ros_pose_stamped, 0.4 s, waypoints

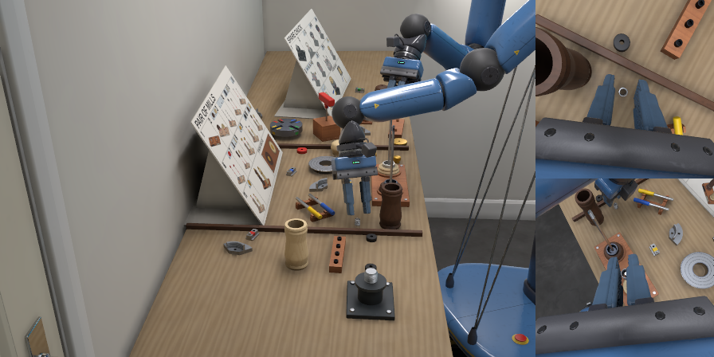R 483 24 1025, 49 51 -70, 72 -69 0, 12. L 650 230 864, 4 45 -89, 99 -10 0, 28. Base. Camera 1161 1468 1614, -21 -87 -45, -97 25 -4
right_pose: {position: {x: 0.4829, y: 0.0239, z: 1.0250}, orientation: {x: -0.849, y: -0.362, z: -0.354, w: 0.149}}
right_gripper: {position: 0.0120}
left_pose: {position: {x: 0.6495, y: 0.2299, z: 0.8640}, orientation: {x: -0.722, y: -0.651, z: -0.173, w: 0.158}}
left_gripper: {position: 0.0275}
base: {forward: 0.0000, left: 0.0000, turn_left: 0.000}

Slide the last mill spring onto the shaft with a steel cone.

right_pose: {position: {x: 0.4838, y: 0.0241, z: 0.9508}, orientation: {x: -0.850, y: -0.362, z: -0.353, w: 0.150}}
right_gripper: {position: 0.0062}
left_pose: {position: {x: 0.6498, y: 0.2298, z: 0.8445}, orientation: {x: -0.725, y: -0.649, z: -0.174, w: 0.153}}
left_gripper: {position: 0.0063}
